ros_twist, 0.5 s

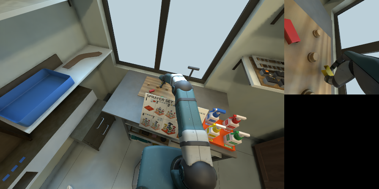R 823 108 51, 27 -34 -90, 78 62 0, 6, tips 15 31 124, 15 61 125, 7 44 63. Base. Camera 14 187 851, 60 11 -79, 19 -98 0

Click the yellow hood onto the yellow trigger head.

twist: {linear: {x: 0.000, y: 0.000, z: 0.096}, angular: {x: 0.00, y: 0.00, z: 0.00}}
gripper: {position: 0.000}
thumb: {thumb_x: 0.000, thumb_y: 0.000, thumb_z: 0.000}
index: {index_x: 0.000, index_y: 0.000, index_z: 0.000}
middle: {middle_x: 0.000, middle_y: 0.002, middle_z: -0.001}
cmd_vel: {linear: {x: 0.000, y: 0.000}, angular: {z: 0.000}}
